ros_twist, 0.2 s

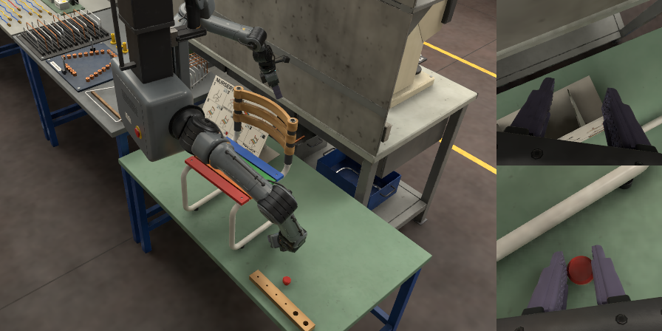R 306 -348 36, 15 69 -71, 98 -21 0, 30. L 640 155 324, 33 -16 -93, -41 -91 1, 55. Base. Camera -540 -1407 1593, 42 63 -66, 85 -53 3

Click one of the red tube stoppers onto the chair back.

right_twist: {linear: {x: 0.006, y: 0.001, z: 0.124}, angular: {x: 0.00, y: 0.00, z: 0.00}}
right_gripper: {position: 0.000}
left_twist: {linear: {x: 0.000, y: 0.000, z: 0.000}, angular: {x: 0.00, y: 0.00, z: 0.00}}
left_gripper: {position: 0.055}
cmd_vel: {linear: {x: 0.000, y: 0.000}, angular: {z: 0.00}}
